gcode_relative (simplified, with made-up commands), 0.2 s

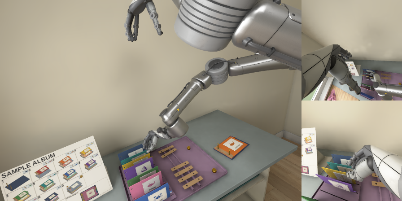R 793 111 148, 42 49 -76, 79 -61 4, 17, tips 16 34 134, 25 69 135, 7 67 135, -11 67 132. L 691 76 706, 0 0 -100, -100 0 0, 104, tips 9 10 133, 25 -112 135, 6 -113 135, -11 -113 131. Base. Camera 379 609 690, 51 -77 -38, -86 -48 -18

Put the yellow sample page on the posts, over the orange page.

T1 G91 G1 X-3.5 Y1.9 Z-9.8 A-0.8 B-0.9 C0.3 S12.6
T1 M100 (thumb) -0.5 3.1 -1.0
T1 M100 (index) -1.0 -1.0 0.0
